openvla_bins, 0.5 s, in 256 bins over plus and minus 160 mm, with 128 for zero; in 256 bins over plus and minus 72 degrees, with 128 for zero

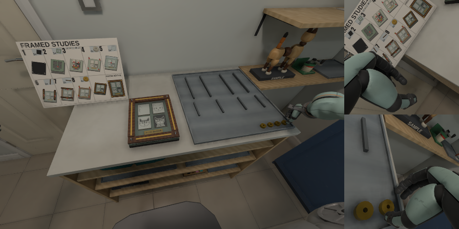R 548 20 620, -2 65 76, 56 -62 55, 32, tips 13 18 104, 20 62 105, 5 62 105. L -517 56 375, -2 64 77, -5 76 -64, 11, tips 13 -23 104, 13 -56 105, 6 -36 62. Base. Head -12 42. Camera 513, 3 -65 -76

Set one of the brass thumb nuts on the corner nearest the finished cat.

127 139 141 129 127 129 103 127 122 129 128 131 128 128 129 129 128 128 128 128 128 128 32 128 128 128 128 128 128 128 128 128 128 128 128 128 128
